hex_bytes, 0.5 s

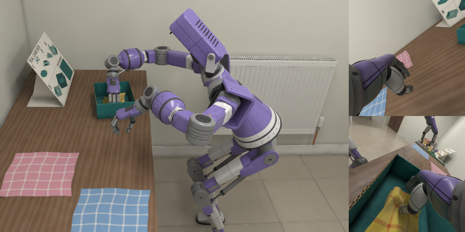R -250 1020 1694, 1 100 -5, 15 -5 -99, 52, tips 15 13 124, 21 80 125, 4 80 125, -13 81 122. L -170 919 1311, -14 99 -2, 99 14 9, 27, tips 15 -26 124, 21 -68 125, 4 -68 126, -13 -68 121. Base. Camera 1051, 3 54 84, 100 -6 0

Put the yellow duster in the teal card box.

7FC7EE874800800800756800800800800800800800800800800800800800800800800800800B98800800800800800800800800800800800800800800800
